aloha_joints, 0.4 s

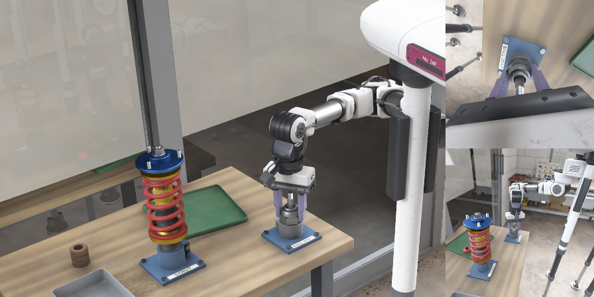R joints 16 77 -90 137 -99 99 166, 436 262 69, 0 0 -100, 72 70 0, 45. Torso joints 561. Base. Camera -935 875 991, 85 -28 -44, -35 -93 -7
[0.283, 1.345, -1.577, 2.397, -1.731, 1.728, 2.903, 0.41, 0.561, 0.000, 0.000, 0.000]

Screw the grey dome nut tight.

[0.288, 1.342, -1.578, 2.403, -1.740, 1.726, 2.927, 0.55, 0.561, 0.000, 0.000, 0.000]
